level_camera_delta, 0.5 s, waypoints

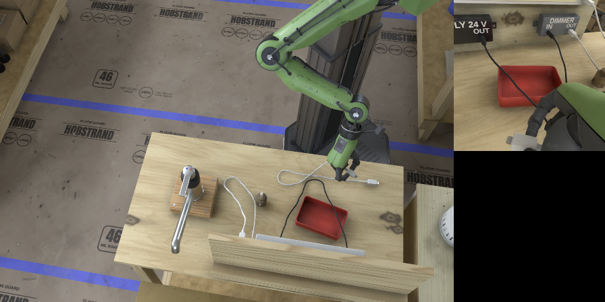R 325 1319 639, 37 92 -17, -76 19 -63, 4, tips 17 33 106, 22 59 108, 7 45 62, -10 44 55. Base. Camera 1393, -3 88 48, 100 4 0

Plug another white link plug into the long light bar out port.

R500500500500500500496t501511495i500488493m500500500r500500500 B500500516
